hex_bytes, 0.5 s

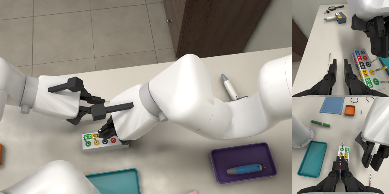R -86 649 211, -68 71 -20, -29 0 96, 3. L -133 684 291, 86 51 1, 1 0 -100, 18. Camera 768, 0 91 42, 100 0 0

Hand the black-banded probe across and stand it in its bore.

7C07FC83D800800800FFF8017FE7FA800800800CC3
